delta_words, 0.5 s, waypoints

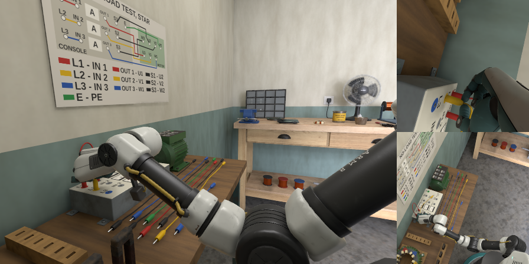R -294 213 520, -39 53 75, -89 -1 -46, 0, tips 15 38 104, 19 56 106, 6 43 69, -10 40 63, -21 39 55. Base. Camera 306, 0 17 99, 100 2 0

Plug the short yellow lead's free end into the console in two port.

R right 21 up 23 near 11 cw 1 open 8t503492503i499507501m500500505r500500504l500500504 B500500500
